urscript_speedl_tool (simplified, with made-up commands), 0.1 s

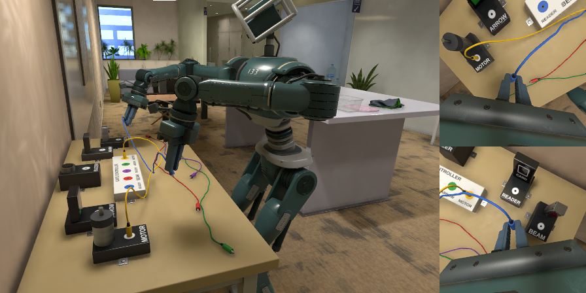R -401 321 1287, -34 89 -32, -84 -14 52, 12. L -121 302 730, -24 97 -3, 50 15 85, 11. Base. Camera 460, 1 32 95, 100 -2 0

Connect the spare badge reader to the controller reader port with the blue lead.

right: speedl(in_tool([0.012, 0.017, 0.061, 0.02, 0.49, 0.30]), a=5)
right: rq_move(255)
left: speedl(in_tool([0.111, 0.060, 0.057, 0.01, 0.64, -0.32]), a=5)
left: rq_move(255)
set_base([0.000, 0.000, 0.00])
